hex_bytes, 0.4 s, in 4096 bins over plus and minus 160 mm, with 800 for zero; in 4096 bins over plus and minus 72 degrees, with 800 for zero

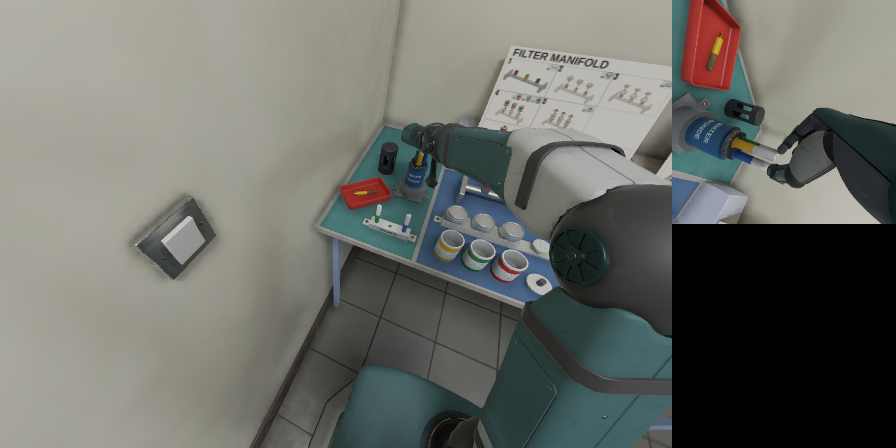R 245 408 621, 57 55 61, -73 -1 68, 10, tips 15 29 124, 16 64 125, 6 44 75. Base. Camera 616, 0 78 63, 100 0 0

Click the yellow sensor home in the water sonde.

87D8008558077F97FFFA58028378078027B68088027FF7F8800800800
